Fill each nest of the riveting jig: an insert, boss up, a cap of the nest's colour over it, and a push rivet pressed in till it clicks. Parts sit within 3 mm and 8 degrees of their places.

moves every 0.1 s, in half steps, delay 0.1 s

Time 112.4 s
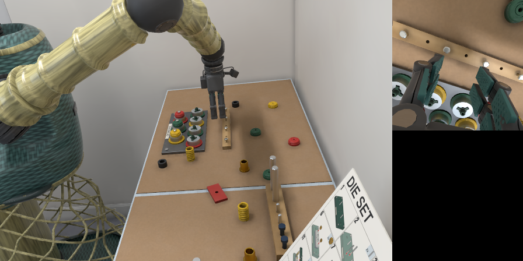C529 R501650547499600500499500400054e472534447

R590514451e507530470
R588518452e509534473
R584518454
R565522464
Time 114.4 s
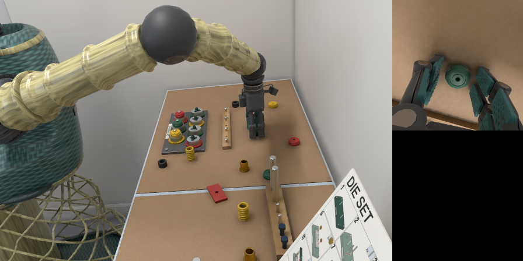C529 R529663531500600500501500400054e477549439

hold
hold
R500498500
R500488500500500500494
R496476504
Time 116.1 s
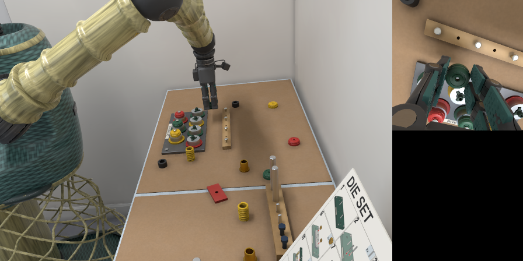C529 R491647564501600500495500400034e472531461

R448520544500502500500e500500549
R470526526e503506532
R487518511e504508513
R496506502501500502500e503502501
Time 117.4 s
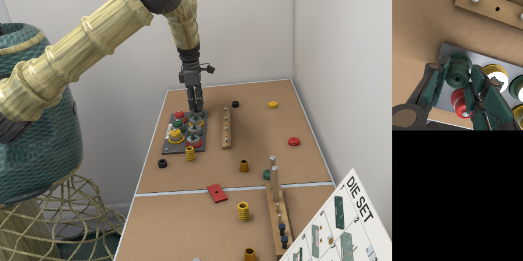C529 R479653574500600500494500400034e472531473

R500512500
R500508500
hold
hold
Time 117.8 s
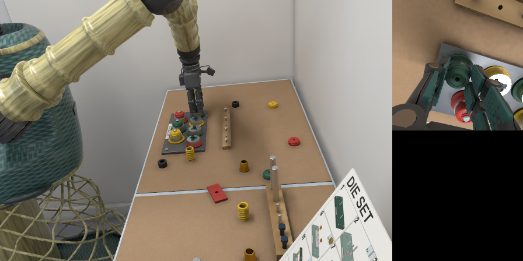C529 R479655574500600500494500400034e473532474

R500502500500500500513
hold
hold
hold
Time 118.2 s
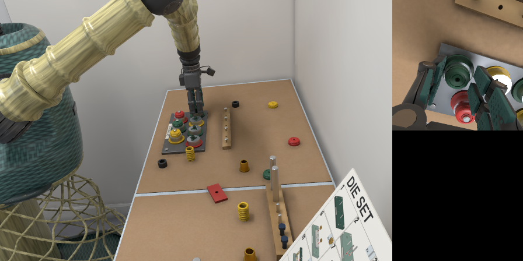C529 R479655574500600500494500400048e473532474

R500496500
R500480500e497494490
R507468501500500500494e495492485
R533470499e499498485
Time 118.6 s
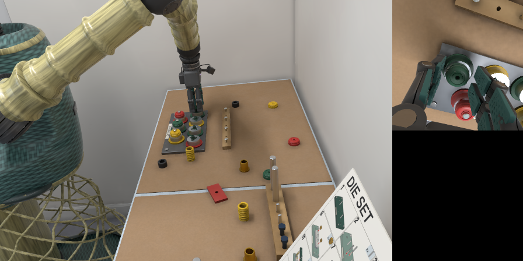C529 R479652574500600500494500400048e473531473

R563478502500498500485e507512488
R584492503e514524488
R590504502500498500500e518534496
R590512502500496500500e519538502
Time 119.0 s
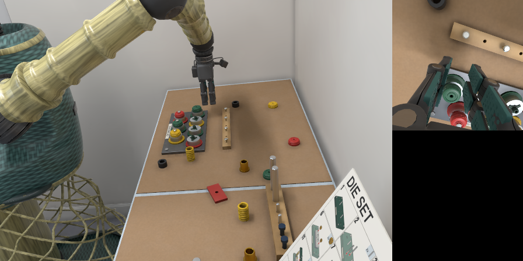C529 R494649574500600500495500400029e474534471

R586518502501496497500e518538505
R563524502e515532508
R538522501e511524508
R516512501e504512504
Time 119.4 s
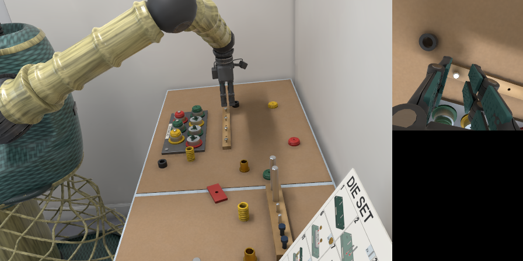C529 R510653574500600500497500400030e478542471

Re501502502
hold
R498500501
hold
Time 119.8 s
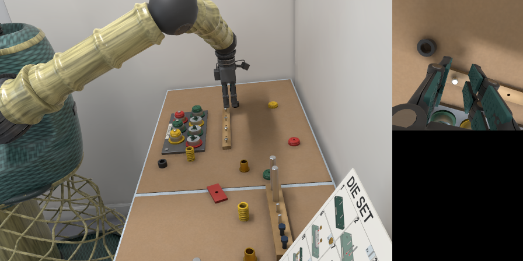C529 R511654574500600500497500400030e479543472

R500500500500500500492
R498506501
R497516499
R497520499
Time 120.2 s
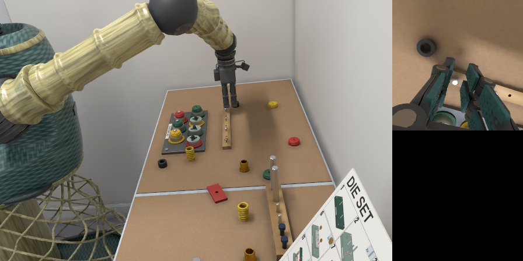C529 R511655574501600500497500400022e479544472

R500518500
R500512500
hold
hold
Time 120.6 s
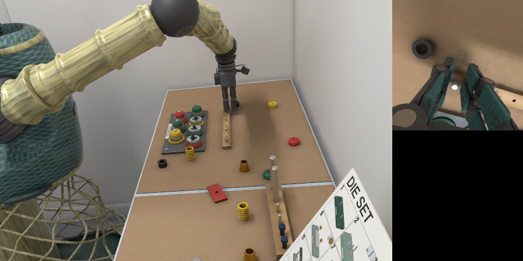C529 R511659574500600500497500400022e479545473

R500498500500500500479
hold
hold
hold
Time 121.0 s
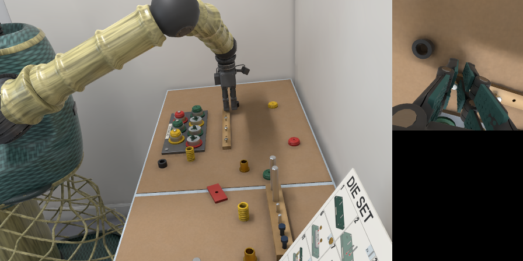C529 R511658574500600500497500400011e479545473

hold
R500494500
R500488500
R498480501
R494474501
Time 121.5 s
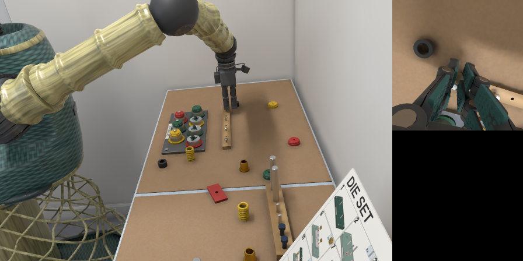C529 R511657574500600500497500400011e479544473

R475464499e491478487
R450460498e486470485
R429462497e480460487
R419468498e480460492
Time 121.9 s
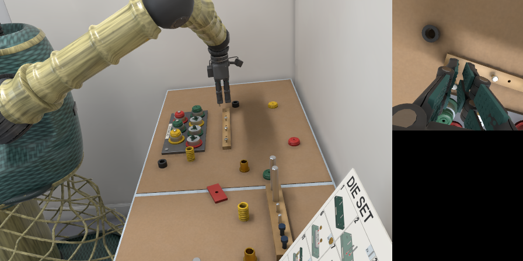C529 R503649574501600500497500400011e477539470

R417476499e481462494
R423488498e484470499
R442500500e491484504
R464508500
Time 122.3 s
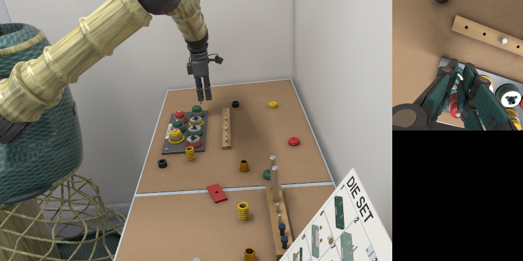C529 R486645574501600500497500400011e472530469

R482508500
hold
R500500500
hold
hold
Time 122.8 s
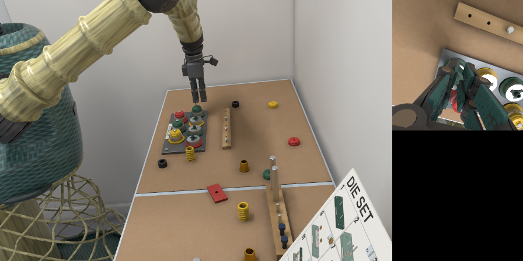C529 R483646574500600500497500400011e472529470

R501502502
R502506504
R502510504
R501510502
R500510500
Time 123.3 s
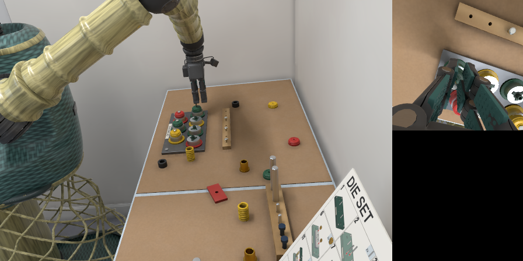C529 R483647574500600500497500400011e472530471

R499510498
R500510500
R500510500
R498510501
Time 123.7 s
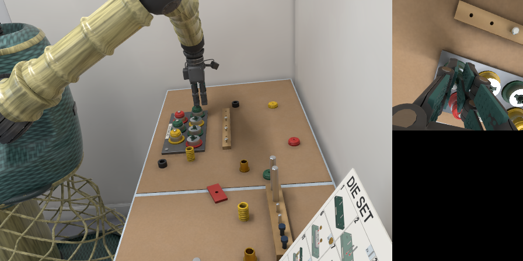C529 R483650574500600500497500400011e472531471

R498508501
R500504500
hold
hold
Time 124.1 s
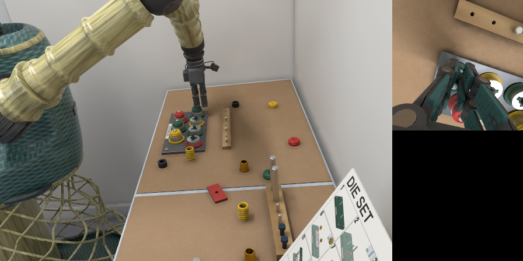C529 R483651574500600500497500400011e473531472

hold
R500500500500500500510
R500500500500500500508
hold
hold
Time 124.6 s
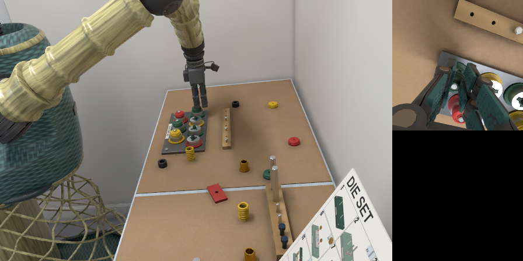C529 R483652574500600500497500400020e473531472

R498496501e503504496
R498488501
R500486500
hold
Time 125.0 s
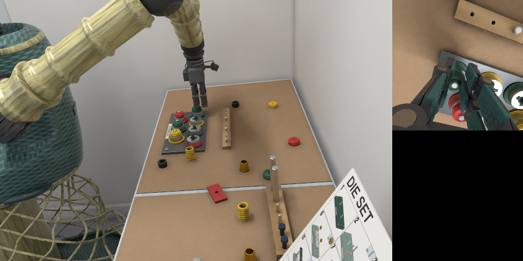C529 R483651574500600500497500400019e473532471

hold
R500500500500500500481
R500500500
hold
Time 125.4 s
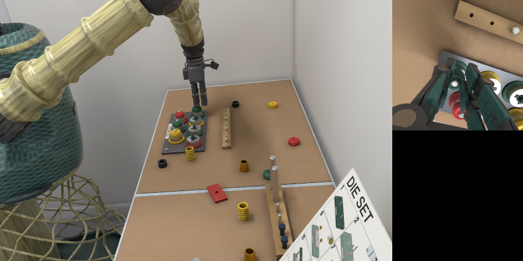C529 R483650574500600500497500400019e473531471

hold
hold
R500506500
R500512500
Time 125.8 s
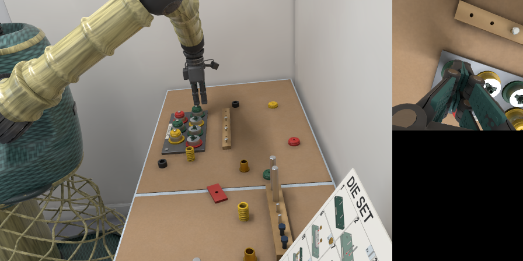C529 R483650574500600500497500400000e473531471

R500514500
R498514501
R498520501
R500526500
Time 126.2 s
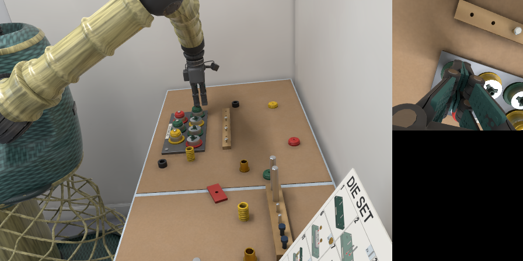C529 R483651574500600500497500400000e473532472

R500526500
hold
R498524501499500498500
hold
R498522501
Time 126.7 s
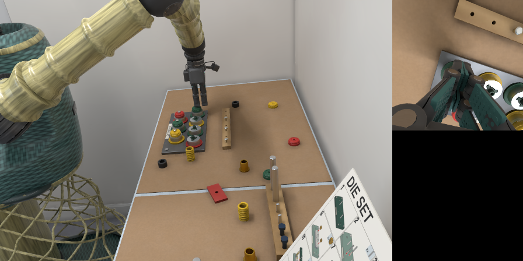C529 R483651574499600500497500400000e473532472

R498508501e501504502
R503492501499500498507e498498496
R530482503499502498500e500500496
R565480506500504500521e506510495
R587490508500504500500e513524500
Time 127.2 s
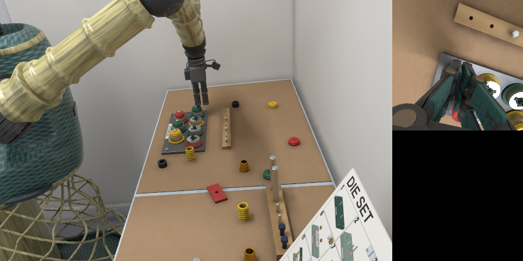C529 R486649574500600500497500400003e473532471

R597502508500506500523e516532505
R600506508500506500500e517536512
R602506508500508500521e519540515
R603508509501508497500e516538519
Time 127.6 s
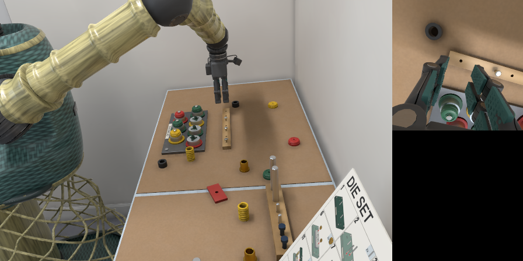C529 R507649576499600500493500400038e477539472

R603512509501508497500e516540523
R600514508499506498500e516546528
R600514508501506497500e516548532
R598518509501506497500e514550538
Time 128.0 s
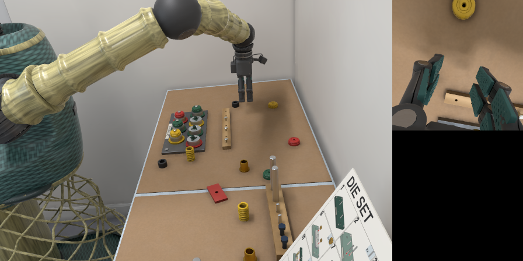C529 R530651577499600500487500401054e481549477

R594520509501506497500e512552543
R572522507499506498500e509546536
R549522505
R526512503
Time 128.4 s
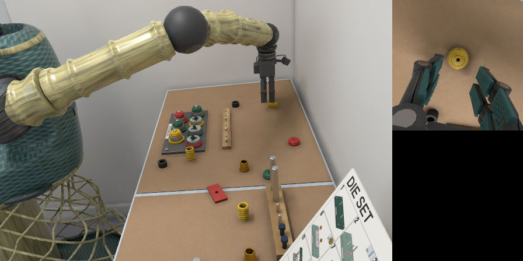C529 R549655578499600500483500402054e483561486

hold
hold
R498500501
hold
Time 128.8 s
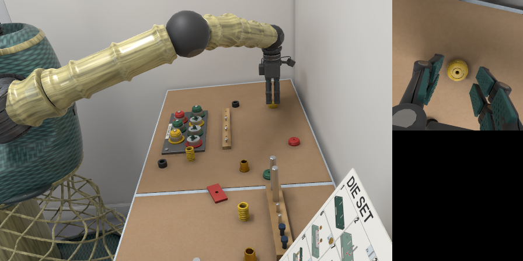C529 R553656579500600500482500402054e484563488

R500502500
R500506500
R498510501
R499512503
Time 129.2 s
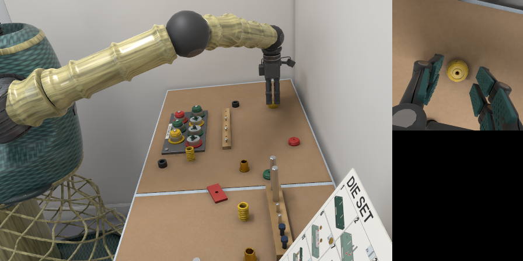C529 R553657578500600500482500402054e484563488

R500512500
R500510500
R500510500
R498510501
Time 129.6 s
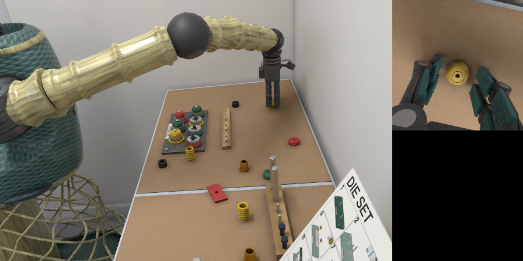C529 R553660579500600500482500402054e484564488

R498510501
R500510500
R500508500
hold
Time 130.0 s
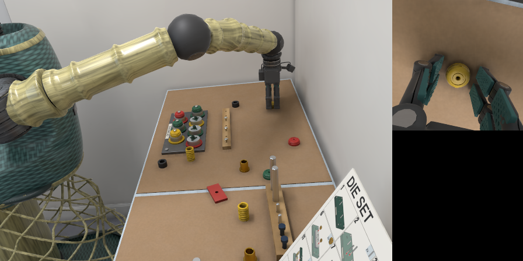C529 R553662579500600500482500402054e484566489

hold
R500500500500500500476
hold
hold
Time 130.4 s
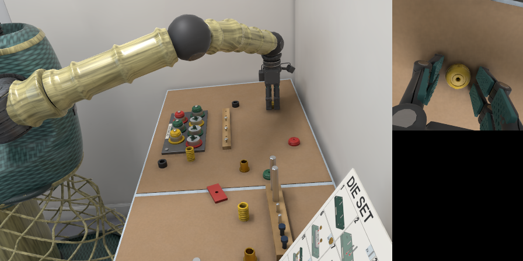C529 R553663579500600500482500402052e484566489

hold
hold
R500498500500500500494
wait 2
R500498500
R500488500
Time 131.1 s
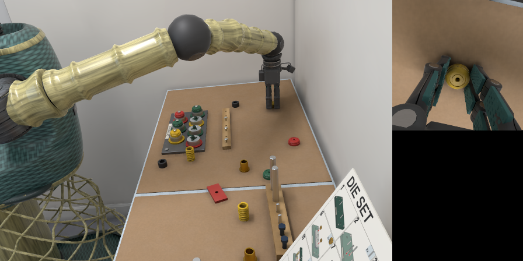C529 R553663579500600500482500402035e484566489

R495476498
R469468491e496470469
R437464482500498500500
R418466474500496500500
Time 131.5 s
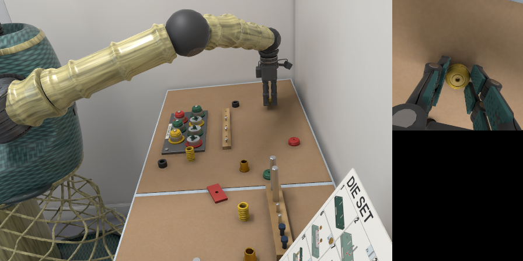C529 R548658577501600500483500402035e484562486

R408470472501496502500e487440442
R404476472499496503500e485448443
R403478470499496503500e483450448
R403480470499494503500e481452453
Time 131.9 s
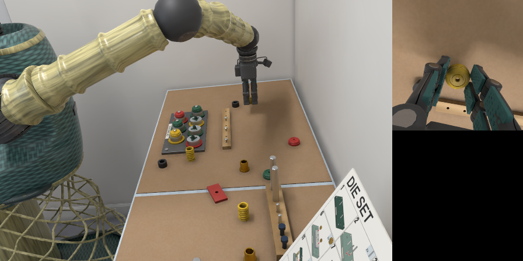C529 R528652571501600500486500401035e480548473

R403482470e480454456
R403486470499496503500e480458459
R403488470499494503500e478460464
R401490471e477460467
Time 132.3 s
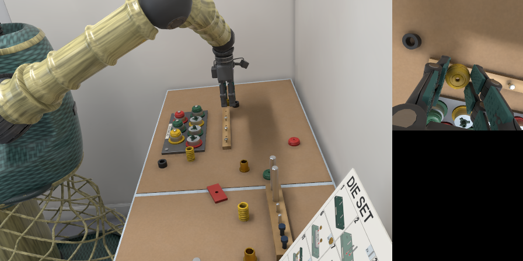C529 R507648565501600500489500401035e476538464

R401492471499496503500e479464470
R403500470499496503500e481470476
R410510471498496501500e486478480
R432520480
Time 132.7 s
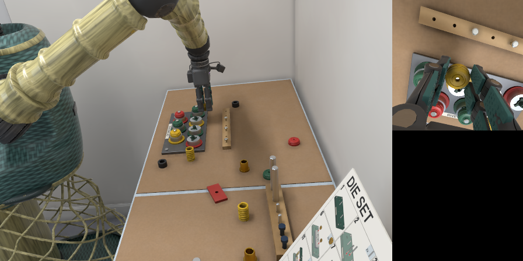C529 R485648559501600500492500400035e471529457

R459526489501498502500
R482518495
R495506498
hold
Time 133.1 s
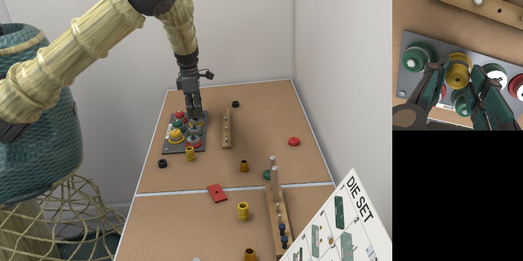C529 R478652556500600501494501400035e470528456

hold
hold
R500502500
R501506502
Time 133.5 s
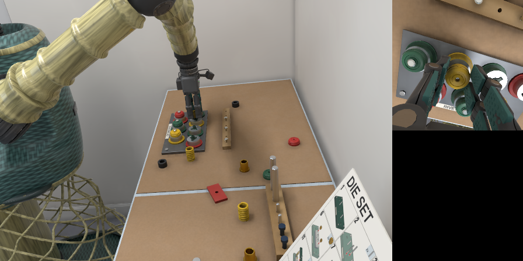C529 R478652556500600501494501400035e470528456

R499508503
R498510501
R500510500
R500510500
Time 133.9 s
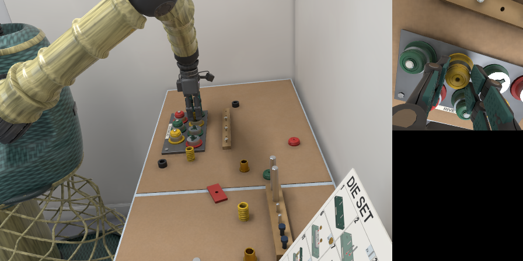C529 R478654556500600500494500400035e470528457

R500510500
R500508500
hold
hold
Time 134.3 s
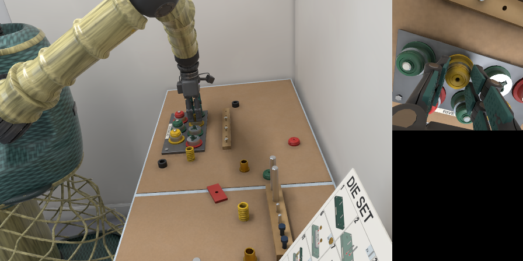C529 R478655557500600500494500400035e471529458

R500500500
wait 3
R500500500500500500513
hold
hold
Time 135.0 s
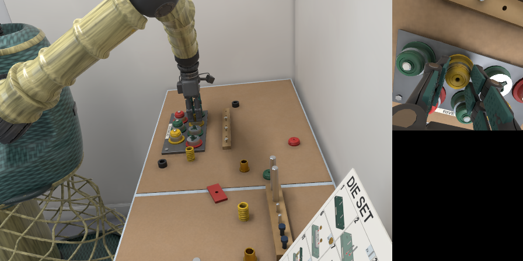C529 R478655557500600501494501400040e471529458

hold
R500498500
R500486500
R503472501500500500494
R527470500
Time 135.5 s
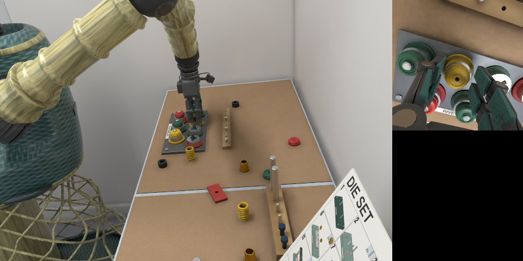C529 R478654556500600501494501400048e470528458

R557476498500498500481e504510485
R580488499500496500500e514526484
R591500499500494500500e519534493
R593512499e520536499
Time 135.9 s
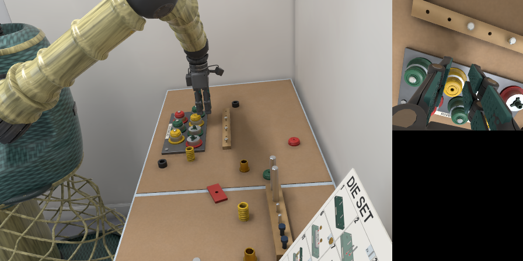C529 R486649556500600501495501400029e471530454

R589518499499496498500e520538504
R566522498e517532507
R542524499
R520514499
